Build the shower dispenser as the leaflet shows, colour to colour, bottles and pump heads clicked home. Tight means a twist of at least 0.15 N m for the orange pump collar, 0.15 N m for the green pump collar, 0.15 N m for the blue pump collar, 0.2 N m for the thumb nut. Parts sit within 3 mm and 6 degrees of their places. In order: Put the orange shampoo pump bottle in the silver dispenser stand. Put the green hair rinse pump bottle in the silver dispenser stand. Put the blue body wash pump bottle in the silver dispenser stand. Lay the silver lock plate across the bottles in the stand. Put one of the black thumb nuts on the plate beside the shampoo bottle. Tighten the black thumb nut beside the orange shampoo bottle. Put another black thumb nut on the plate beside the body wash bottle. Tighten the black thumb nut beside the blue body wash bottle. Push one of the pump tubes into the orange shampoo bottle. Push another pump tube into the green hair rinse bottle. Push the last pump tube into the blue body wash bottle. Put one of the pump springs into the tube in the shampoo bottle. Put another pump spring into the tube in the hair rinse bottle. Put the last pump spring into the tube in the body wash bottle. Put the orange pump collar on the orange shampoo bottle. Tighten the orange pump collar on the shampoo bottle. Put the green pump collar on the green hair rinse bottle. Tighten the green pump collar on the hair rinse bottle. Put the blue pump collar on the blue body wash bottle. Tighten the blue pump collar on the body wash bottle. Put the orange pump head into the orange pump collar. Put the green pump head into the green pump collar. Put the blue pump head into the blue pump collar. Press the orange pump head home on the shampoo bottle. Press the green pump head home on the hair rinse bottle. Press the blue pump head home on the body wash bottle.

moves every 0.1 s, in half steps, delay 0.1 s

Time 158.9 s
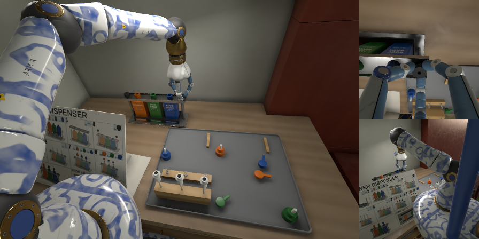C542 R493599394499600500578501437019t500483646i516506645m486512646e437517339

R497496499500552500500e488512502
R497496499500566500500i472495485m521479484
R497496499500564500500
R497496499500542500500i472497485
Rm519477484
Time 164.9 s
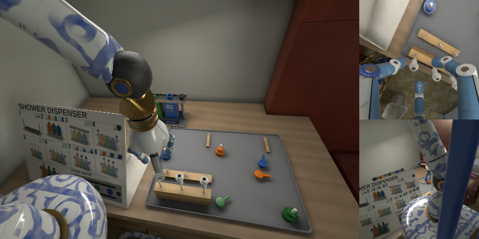C542 R477593308499600501598501480053t500465646i530517646m470518646e418475306

R495500491e497498499
Re499502503
hold
R502502499t500502500i498499500m501499500
R502512499t500504500i496498500m503498500
R500522500t500504500
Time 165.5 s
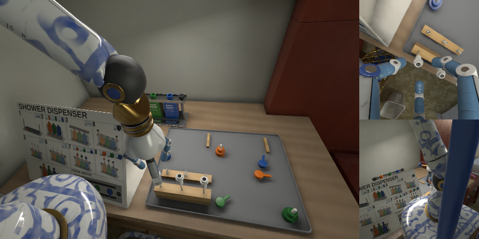C542 R476593306500600501598501482053t500466646i530517646m470517646e418474304

R499532498t500504500i496498500m503498500
R499534498t500504500i496498500m503498500
R499532498t500504500m503498500
R497526499500500500500t500504500i497498500m503498500
R499516498t500504500i497498500m503498500
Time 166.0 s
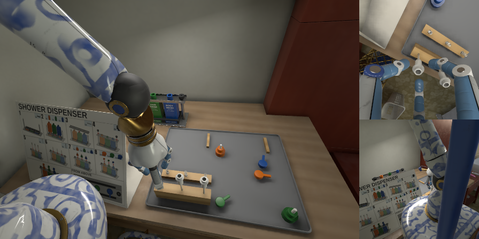C542 R476601306499600500598501482040t500472646i524514646m475515646e423476308

Rt500504500i497498500m503498500
Rt500504500i496498500m503498500
R500498500t500504500m503498500
Rt500504500i496498500m503498500
Rt500504500i496498500m503498500
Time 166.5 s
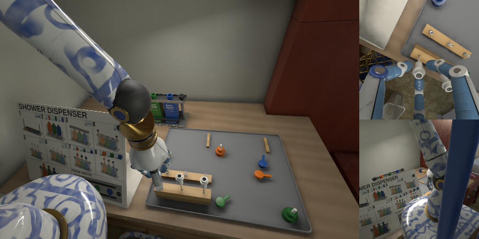C542 R476603306499600500598501482029t500479646i519511646m479512646e425477309

Rt500504500m503498500
Rt500504500i496498500m503498500
Rt500504500i496498500m503498500
Rt500504500i496498500m504498500
Rt500499500i496497500
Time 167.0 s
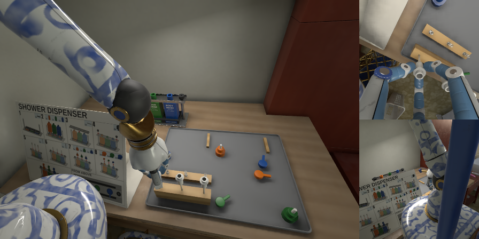C542 R476603306499600500598501482018t500484646i514509646m483509646e425477309

Ri500499500m504498500
Ri501500500
R500498500m504498500
R500484500m504498500
R500468500m504498500
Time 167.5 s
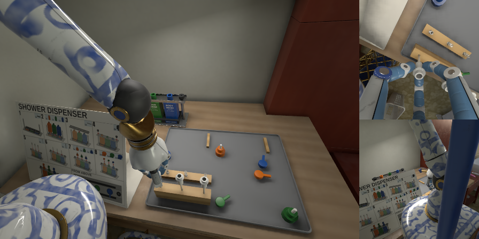C542 R476603306500600500598501482015t500483647i514508647m488507647e424477309

R498452501m502499500
R500444500t500503499i494497498m504498498
R500450500t500507497i490495495m507496495
R500464500t500509496i487493493m510494493
R500480500i489494494
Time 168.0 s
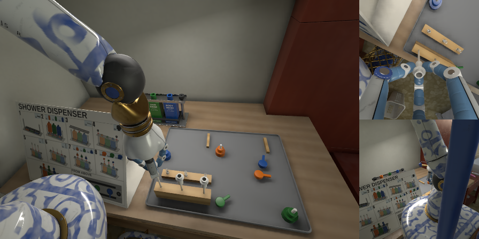C542 R476591306500600501598500482011t500485646i513507647m491505646e417472301

Rm509496495
hold
hold
R502488516500496500500e489504506
R505474537501488502500e486504503
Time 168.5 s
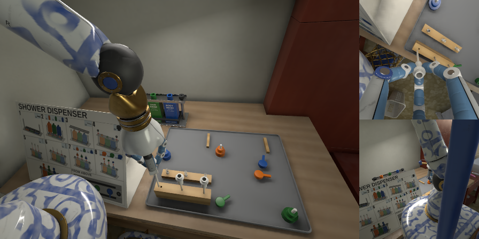C542 R476589306499600500598501482010t500485646i512507646m492505645e416472300

R508466567504468500500e493500498
R511464592506448500500
R506468613508430499500
R498472627512418498500
R489474630513412495500
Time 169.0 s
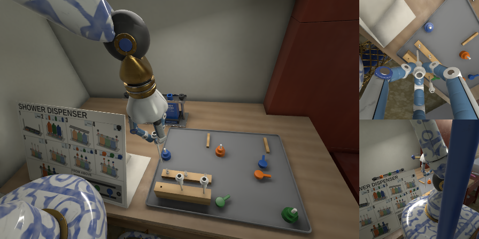C542 R477581325499600503599501517010t500485646i512507646m492505645e415472300

R480474629512410493500e507508514
R468474627514408493500e503510518
R457476625514410493500i490493494m507496496
R446474620515410490500
R436474615514410486500
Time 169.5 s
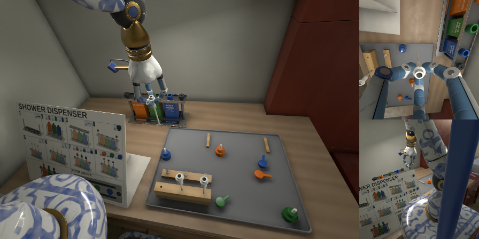C542 R471574358498599513556491583010t500485646i512507646m492505645e417474305

R423474610514412486500
R416476602514416486500
R416476591514426486500
R420478579512436487500e478510510
R436484558509454490500
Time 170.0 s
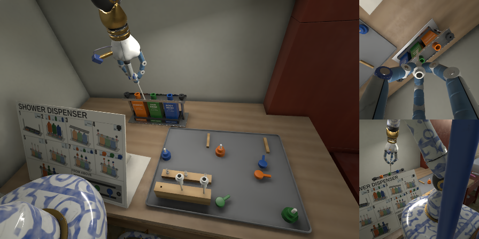C542 R452567386498598522482478596010t500485646i512507646m491505645e415476308

R456490538506470493500
R479492518503486497500
hold
R500500500
R502500499503500501500
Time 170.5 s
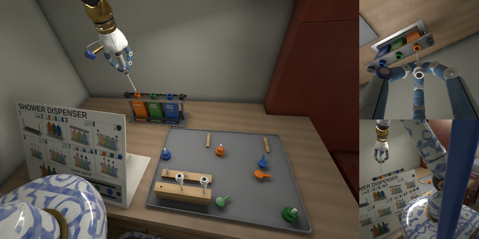C542 R442565395497597525458476588010t500485646i512507646m491505645e412478310

hold
R499500498500500500500
hold
R500502500
R502512506
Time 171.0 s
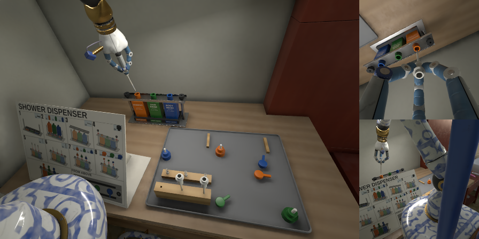C542 R442565395497597526458476588010t500485646i512507646m491505645e412478309

R503520508
R502516506
hold
hold
R498516507496500500500t500508496i491492494m506497497
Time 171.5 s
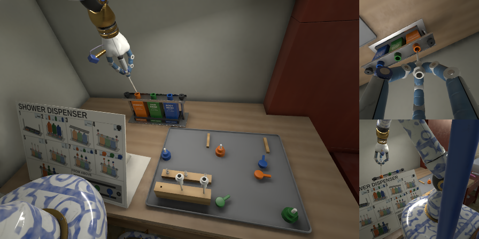C542 R442568396497597525458476588010t500485646i512507646m491505645e412479311

R500534517487500500500
R502550529479500501500
R504560535474500503500
R505570530475500503500
R504572522482500503500
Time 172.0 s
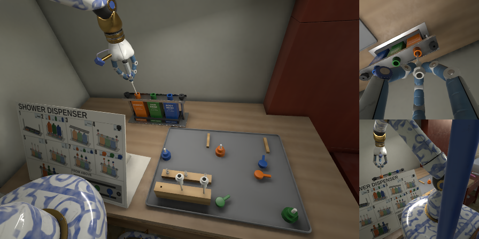C542 R443577401496599512458488590010t500486646i512506646m491505645e413490323

R502562512488500502500
R501546508492500503500
R501524504496500501500
hold
Ri490493494
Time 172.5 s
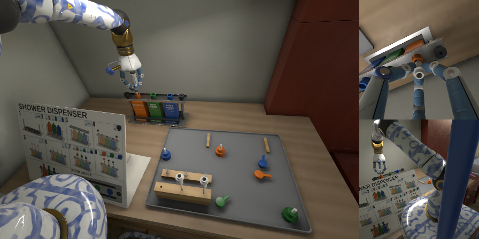C542 R443591404494600500459498591010t500486646i512506646m491505645e417503333

R500500500
hold
R501506497503500501500
R501512497
R501520497
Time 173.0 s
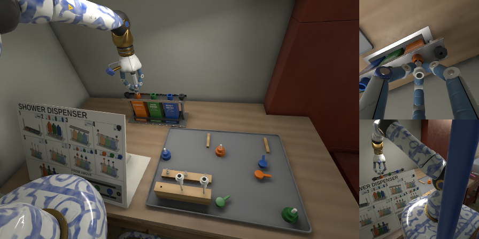C542 R443592404494600501459496591010t500486645i512506646m491505645e417503333

R500522500502500499500e494510507
R500514500
hold
hold
R500502500
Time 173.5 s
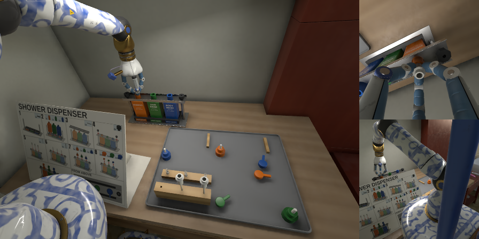C542 R444595404494600503459495591010t500486645i512507646m491505645e416504334

Rt500506497i492495496m504497498
Rt500502499i497498498m502499499
R500504500t500499500i501500500m499500500
R500506500t500499500i501501500m499501500
R500506500t500498500i501501500m498501501
R500508500t500498500i501501500m497502501
R500510500t500494500i505503500m491505502
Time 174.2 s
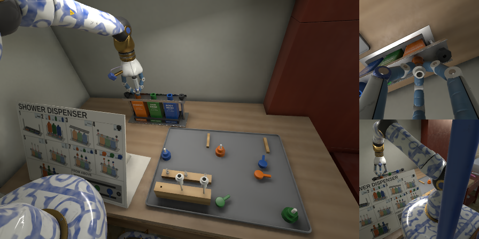C542 R444596404494600503459495591013t500484646i514508646m491505644e416504334

R499512498t500486500i510506500m482510502
R499508498t500480500i514508500m473515503
R500488500t500487500m470517503
R503468497t500496501i507504500m484509502
R511458479i503502500m499501501
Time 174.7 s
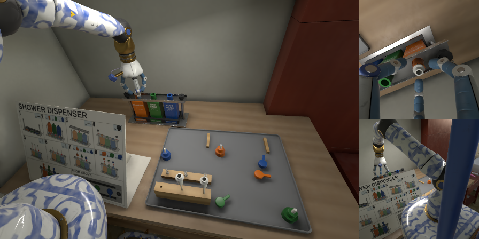C542 R444596404494600502459495591051t500465646i527515646m470517646e416504334

R524462457m505497501
R543470431497500499500
R556476409m503498500
R564478397e512442451
R569480393499500498500
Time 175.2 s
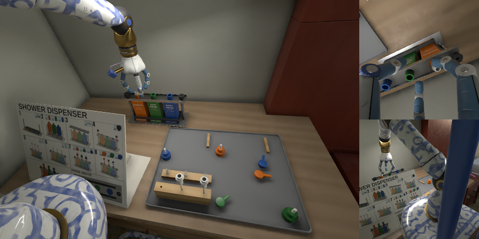C542 R450588393494600502458496591054t500466647i530517647m469518647e418492325

R572482394497500497500
R574484396497500497500
R572490396
R572494394497500497500
R568498391
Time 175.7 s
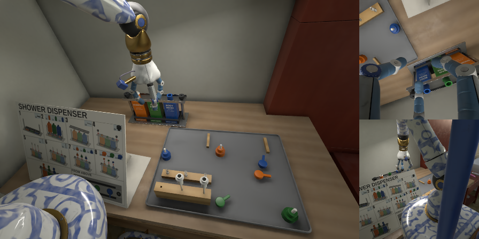C542 R470583363496600502458496591053t500466647i530517647m470517647e424479312

R564504391e525478465
R558512387497500499500e524482468
R549520386497500497500e525484469
R542524382e526486467
R535526382e527488469
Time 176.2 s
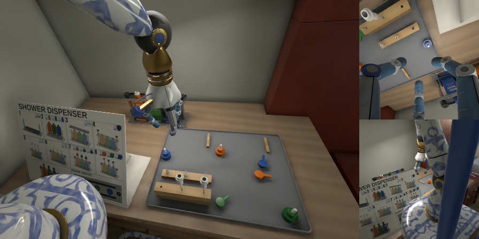C542 R485586334498600502458498591053t500466647i530517647m470517647e431473301

R526528386497500497500
R516526394
R507518416
R503512445
R501506474
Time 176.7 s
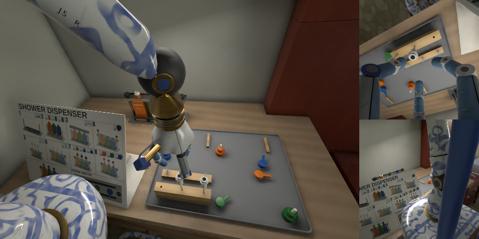C542 R491592308499600501458499591053t500466647i530517647m470517647e437470293

hold
R502500499
hold
R500502500t500503500i498499500m503499500
R500512500t500506500i496498500m505498500
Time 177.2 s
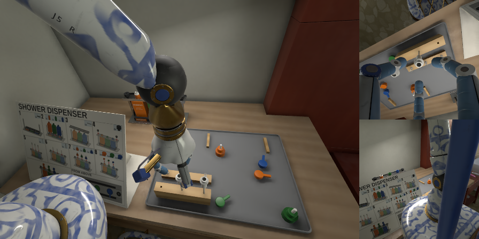C542 R491593303499600500458500591053t500466647i530517647m470517647e438470292

R503522501m505498500
R503532501t500506500i496498500m504497500
R503534501t500506500i496498500m504497500
R500532500t500506500i496498500m504497500
R500526500t500506500i496498500m505497500
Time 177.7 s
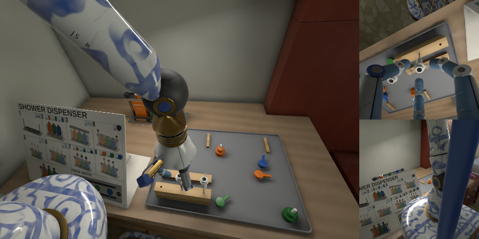C542 R492599303499600500458500591039t500474647i525514646m476514647e442473296

R500516500t500506500i496497500m505498500
Rt500506500i496497500m505498500
Rt500506500i496497500m505497500
Rt500506500i496498500m504497500
Rt500506500i496498500m505497500
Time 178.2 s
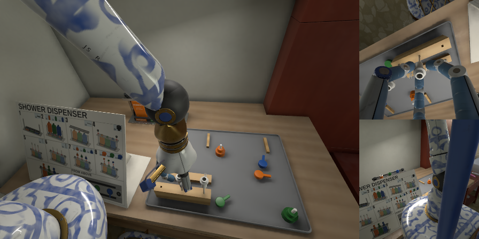C542 R492603303499600500458500591023t500484647i519511647m483510647e445474298

Rt500506500i496498500m505497500
Rt500501500i496498500m505497500
Rt500500499i495497500m505497500
Rt500504498i498499499m503498498
Rt500508497i495497497m506497496
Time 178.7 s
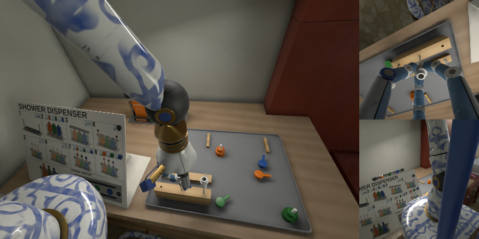C542 R492603303499600500458500591013t500488647i515508647m488507648e445474298

Rt500511495i491495494m510495493
R500496500t500511495i489494494m512493493
R500484500
R498468501
R499452503e466480478
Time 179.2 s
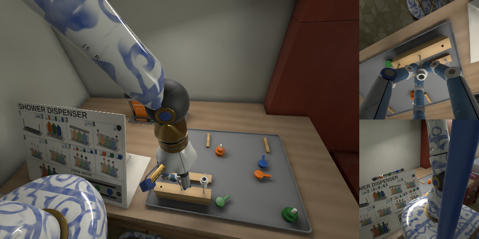C542 R492602303499600500458500591010t500490647i513508646m489506646e444474297

R500442500e462478472
R500448500500502500500e470480471
R500462500
R500480500500500500500
hold
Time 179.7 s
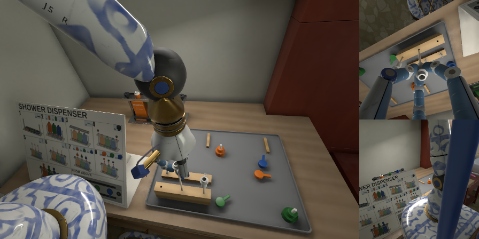C542 R492590303500600501459499591009t500491646i513508646m489506646e436469290

R500500500
hold
R500500504
R492494520502500499500
R484488542504500499500
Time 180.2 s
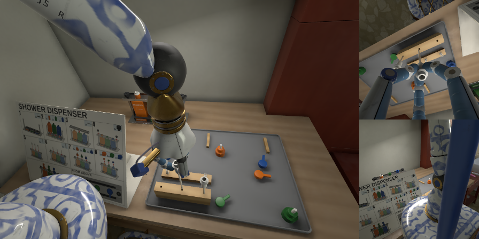C542 R492589303500600501458499591009t500491646i513508646m489506646e436468290

R472482574508500499500
R464476603510500498500
R457472619513500500500
R452470624513500500500
R455470626513500500500e472506521
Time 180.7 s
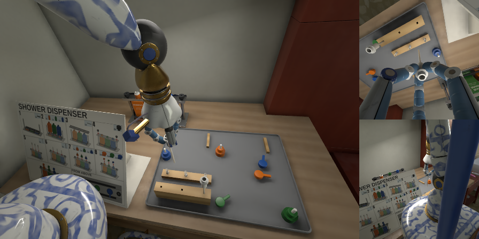C542 R484584324501600507458494591009t500491646i513508646m489506646e430468290

R453472626515498499500e472510528
R453472626515498499500
R455470626515500499500
R455470626515500499500
R455472626515500499500
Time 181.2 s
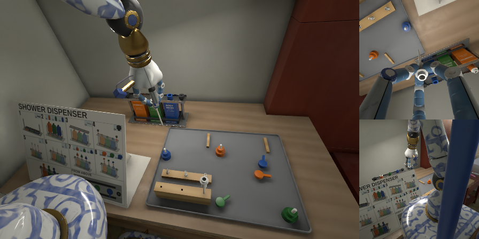C542 R473577354502599516458486590009t500491646i513508646m489506646e424470297

R454472624515500499500
R457474614513500500500
R469478588510500498500
R479486559508500499500e486516525
R490492529t500508497i490493494m512494494
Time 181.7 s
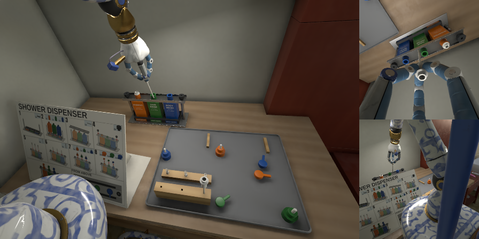C542 R461569387504596526458478588009t500491646i513508646m489506646e419476308

hold
hold
hold
R503500501
hold
